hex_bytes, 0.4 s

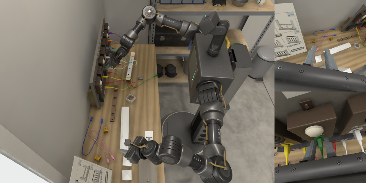R -236 1119 1045, -66 75 0, 0 0 100, 26. L -62 925 340, -61 71 35, 50 0 87, 26. Base. Camera 2101, 0 81 59, 100 0 0

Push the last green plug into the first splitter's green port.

8137FD802800800800C41800800800800800800C27800800800
